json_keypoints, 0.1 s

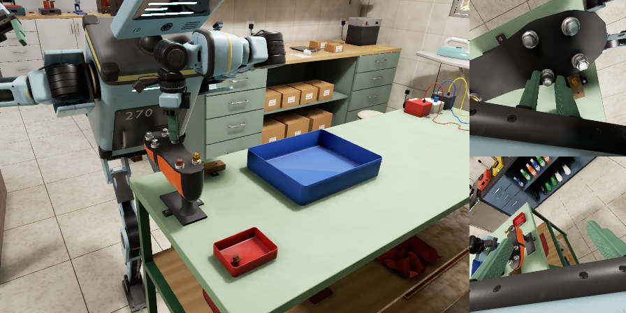R 202 -403 1181, 86 8 -51, -16 -90 -40, 110. L 403 -46 976, 0 1 -100, -83 55 1, 23. Base. Camera 1220 -382 1354, -75 49 -45, 53 85 4
{"right": {"points": [99.4, -412.4, 1242.7, 212.4, -344.4, 1207.4, 191.8, -461.6, 1155.0]}, "left": {"points": [403.9, -46.6, 1095.6, 385.5, -34.1, 975.8, 421.1, -57.6, 975.5]}, "base": [0.0, 0.0, 0.000]}

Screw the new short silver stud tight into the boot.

{"right": {"points": [99.3, -412.5, 1242.7, 212.2, -344.5, 1207.5, 191.6, -461.7, 1155.1]}, "left": {"points": [404.3, -46.4, 1096.1, 382.6, -43.6, 976.2, 425.0, -47.9, 976.0]}, "base": [-0.1, -0.1, 0.000]}
